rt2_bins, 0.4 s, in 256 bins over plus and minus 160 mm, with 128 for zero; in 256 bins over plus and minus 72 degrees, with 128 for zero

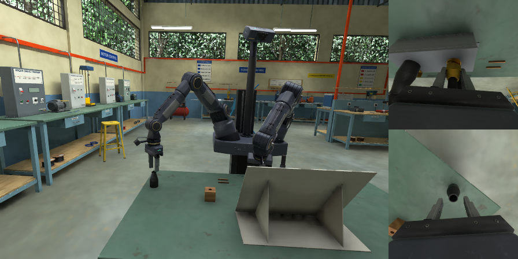R 418 -551 106, 0 0 -100, -74 -67 0, 50. L 417 -19 103, -48 10 -87, -19 -98 -1, 34. Base. Camera 1428 -295 515, -98 -5 -19, -6 100 3

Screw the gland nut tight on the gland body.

0 128 128 128 128 128 128 138 127 127 128 127 128 43 200 128 128 128
